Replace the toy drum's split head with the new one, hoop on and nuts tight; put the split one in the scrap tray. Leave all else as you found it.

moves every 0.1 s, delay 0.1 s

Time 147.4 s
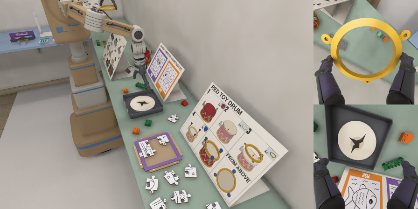C539 R473661499501600500454501589126t500406633i500593634e425570494 L394604712500600500415500552126t500587638i500415640e345524733

R498481514501524501500
R498490508500513501500
R499497504500506501500
R499500501
hold
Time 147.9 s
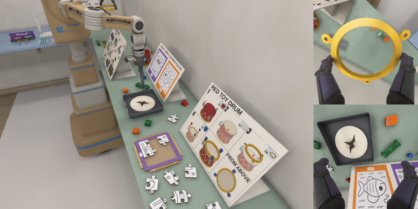C539 R473653504500600500484500599126t500406633i500593634e425568494 L394604712500600500415500552126t500587638i500415640e345524733

hold
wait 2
B500499501
B499496501
B498492501
B497488502
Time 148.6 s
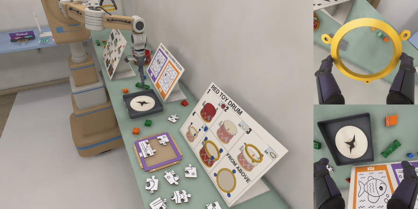C539 R474653503500600500484500599126t500406633i500593634e425568492 L394605711500600500415500552126t500587638i500415640e345524731

Lt500486506i500516506 B497485503
B496482503
B496478503
B495475504
Lt500489505i500519508 B494471505
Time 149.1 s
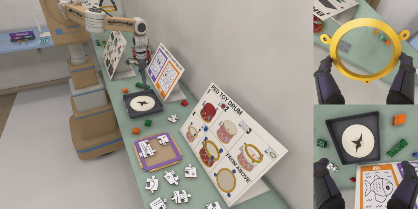C539 R477653496500600500483500599126t500406633i500593634e428568486 L395604703500600500414500551126t500585639i500414638e345524724

B493469505
B493465505
B492462506
B492460507
B491457507
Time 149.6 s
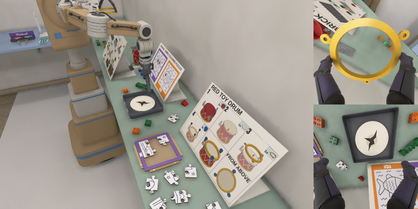C539 R483653481500600500481500598126t500406633i500593634e434568470 L397605686500600500413500549126t500585639i500414638e347524707

B491455507
B490452508
B489449509
B489447509
B489446508
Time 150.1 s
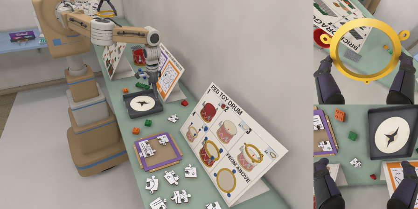C539 R492653460500600500478500598126t500406633i500593634e444568449 L400604662500600500412500547126t500585639i500414638e350524682

Lt500490505i500520508 B489444509
B488443509
B488441510
B488439510
B487437510
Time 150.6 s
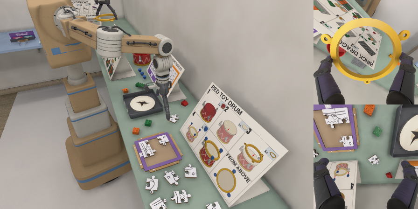C539 R504653435500600500475500597126t500406633i500593634e456568423 L405605634500600500410500544126t500586638i500415639e354524653

B487438510
B487436510
B487436510
B487434511
B487435511
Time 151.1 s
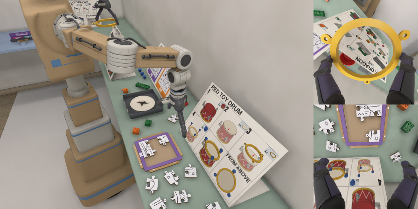C539 R519653408500600500471500596126t500406633i500593634e471568394 L412604603500600500409500540126t500586638i500415639e360524620

B487435511
B486434511
B486434510
B487436510
B488436510
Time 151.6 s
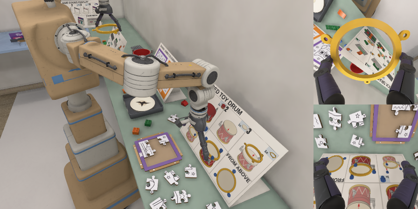C539 R536653377500600500467500594126t500406633i500593634e490568359 L422604568500600500407500536126t500586638i500415639e370524580

B487437510
B487439510
B488440510
B488441510
B488442510
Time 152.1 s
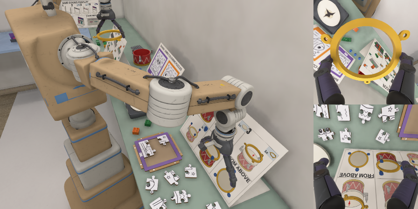C539 R550653355500600500464500593126t500406633i500593634e504568337 L430604542500600500406500533126t500586638i500415639e376524555

B488443509
B489445509
Li500520508 B490448508
B490450508
B490452508
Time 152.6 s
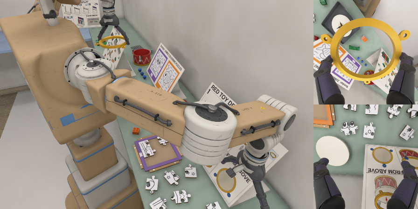C539 R565653333500600500461500592126t500406633i500593634e519568314 L439604516500600500405500530126t500586638i500415639e385524527

B490453507
B491456507
B492460507
B492463506
B493466505
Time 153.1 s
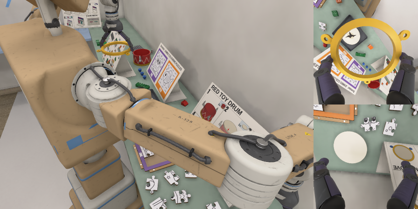C539 R578654316500600500459500591126t500406633i500593634e533568295 L446604495500600500404500528126t500587638i500415639e392524504

B494469505
B494472505
B495475504
B496479503
B496482503
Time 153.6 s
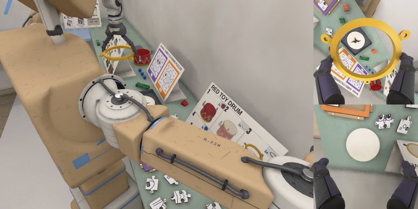C539 R586653305500600500457500590126t500406633i500593634e542568283 L451604482500600500403500526126t500587638i500415639e398524489

B497485503
B497488502
B498492501
hold
hold
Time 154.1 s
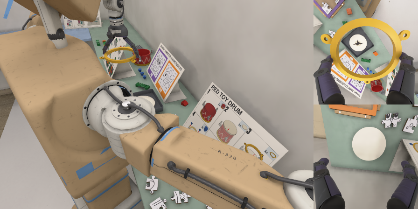C539 R590653300500600500456500590126t500406633i500593634e546568277 L454604477500600500403500525126t500587638i500415639e400524483

hold
hold
hold
R498504501t500498498i500504498
R496510502
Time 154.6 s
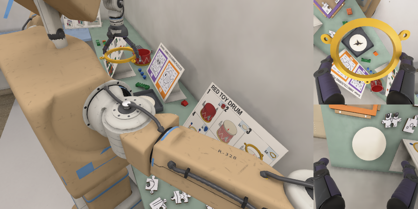C539 R590654301500600500457500590126t500405632i500594634e546568277 L454604477500600500403500525126t500587638i500415639e401524482

R494519503500501500500 Lt500490505i500521509
R493526504
R492530505500501499500
R492529505500502499500
R494522503
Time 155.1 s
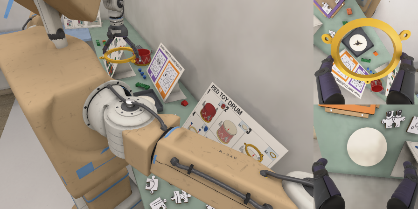C539 R587665303500600500458500591126t500404631i500597632e547570278 L454604477500600500403500525126t500587638i500416640e401524482

R496514501
R498507500 Li500519507
hold
hold
hold
R499506501t500501501i500497502
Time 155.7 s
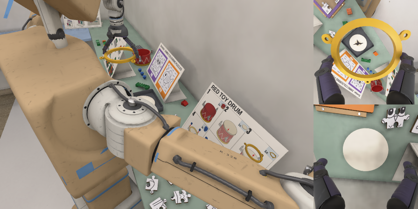C539 R586670303500600500459500591126t500404631i500597632e547572279 L454604477500600500403500525126t500588638i500416640e401524482

R499514501t500505503i500491505
R500524501t500502501i500496502
R500530500t500506504i500491505
R499526500t500499500i500503498
R499518500
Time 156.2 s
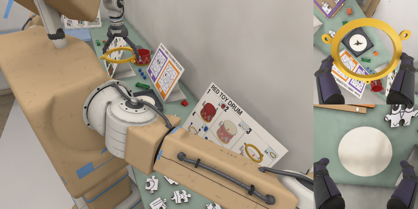C539 R586681303500600500459500591126t500408634i500589636e549577284 L454604477500600500403500525126t500588638i500416640e401524482

R499509500t500497498
hold
hold
hold
Rt500505504i500494505
Rt500511509i500488509
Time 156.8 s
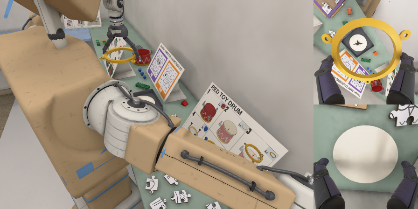C539 R586684303500600500459500591126t500406632i500593634e550579284 L454604477500600500403500525126t500588638i500416640e401524482

Lt500488506i500518507
Rt500510507i500492505
Rt500505503i500494503
Rt500501500i500494502
Rt500505502i500486506
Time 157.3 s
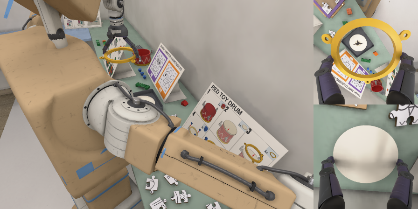C539 R586684303500600500459500591126t500417641i500583642e550579284 L454604477500600500403500525126t500587638i500416640e401524482

Rt500511504i500479507
Rt500514506i500478508
R499496500t500514506i500479507
R499489500
R498478500
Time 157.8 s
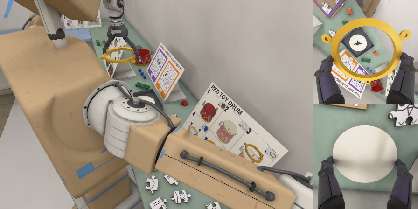C539 R586682303500600500459500591126t500417641i500579643e549577283 L454604477500600500403500525126t500587638i500416640e401524482

R498469501
R498457503
R497448506
R494445512500502501500
R492447517500503501500
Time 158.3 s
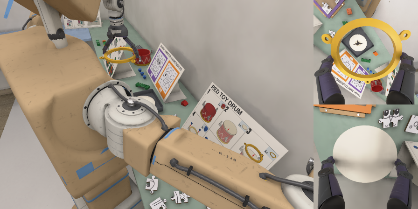C539 R585662305501600500459500591126t500417641i500579643e546571277 L454604477500600500403500525126t500587638i500416640e401524482

R492456519e502485503 Le501499499
R492465521500502501500e504479507 Le501499499
R491470521500503501500e504475510
R488468526500504501500e505471513
R485464534499505501500t500514505i500481506e506467518
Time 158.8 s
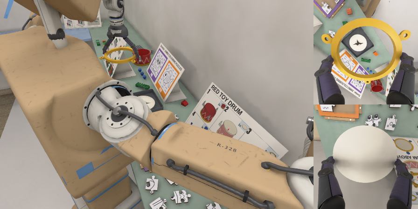C539 R582641315501600501464500593126t500417641i500579643e547562278 L454604477500600500403500525126t500587638i500416640e401524482

R483462541499506500500e507466524
R481465544500506501500e506468527
R480466546501506501500e505469531
R480467546500506501500e502466533
R482468544500505501500e498464534 Lt500487506i500517507
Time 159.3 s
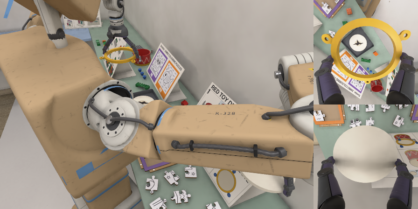C539 R572621339501600499475501597126t500418641i500580643e549541293 L454604477500600500403500525126t500587638i500416640e401524482

R484472539501504501500e495469530
R487478531501504501500e495478523
R491486520
R495493511
hold
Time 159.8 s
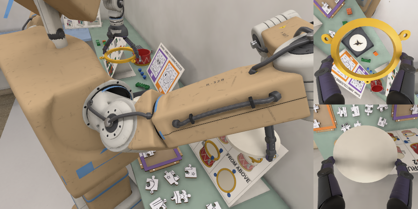C539 R567611352500600500480500598126t500418641i500580643e548531304 L454604477500600500403500525126t500587638i500415640e401524482

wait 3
R498500500
hold
R497500500
hold
hold
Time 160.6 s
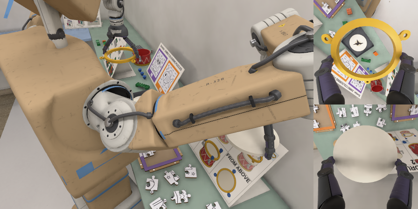C539 R566611352500600500480500598126t500418641i500580643e548531304 L454604477500600500403500525126t500587638i500415640e401524482

hold
B500501500
B502506501
B505516501
R498500502 B507526502
B510536503
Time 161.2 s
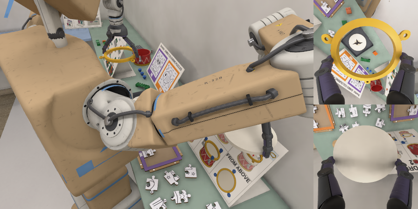C539 R565611355500600500480500598126t500418641i500580643e547531307 L453604479500600500403500525126t500587638i500415640e399524485

B513544504
B515552504
B516558504
B518562505
B519568506
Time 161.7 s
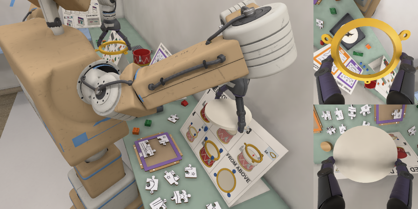C539 R554610380500600500479500598126t500418641i500580643e537531331 L440604503500600500403500524126t500587638i500415640e387524507

Rt500514506i500481507 B519567505
B519569505
B518564506
B518563505
B516556504
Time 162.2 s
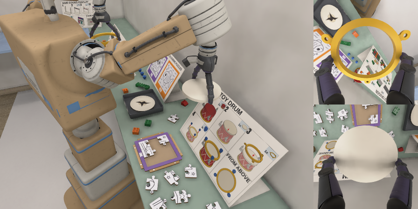C539 R539611415500600500477500597126t500419642i500581643e522531366 L422604536500600500402500522126t500587638i500415640e369524539

Rt500511504i500482506 B515551504
Ri500483506 B512542504
B510534503
Rt500513505i500481507 B507524502
Ri500480507 B504514501
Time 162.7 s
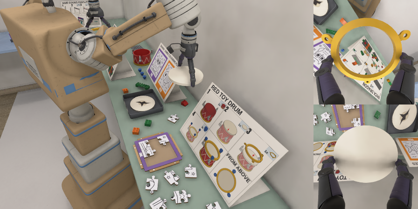C539 R527610440500600500475500597126t500419642i500581643e511531390 L409605559500600500402500521126t500587638i500415640e356524561

B502506501
B503506501
B506512503
B509519504
B513526506
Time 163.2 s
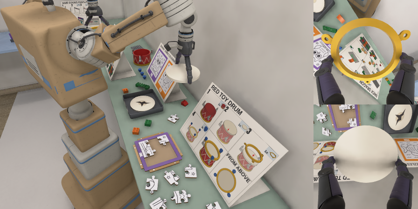C539 R525611448500600500475500597126t500419642i500580643e509531400 L405604566500600500402500520126t500587638i500415640e351524569

B516533507
B519539508
B522545510
B525550511
B527555512
